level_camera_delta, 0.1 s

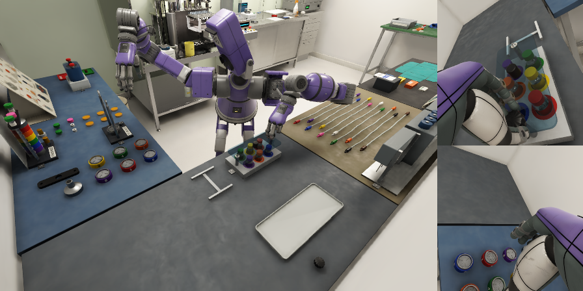R -323 365 820, 0 100 0, -7 0 -100, 96, tips 15 -12 123, 21 106 124, 4 106 125, -13 107 122. L 240 571 764, 0 100 0, 59 0 81, 25, tips 23 -27 124, 24 -69 126, 5 -65 125, -10 -43 56. Base. Camera 672, 1 64 77, 100 -1 0

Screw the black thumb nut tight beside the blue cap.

R500500500 L500478500500500500521t494511500i500490499m501486500r500501505 B500500500
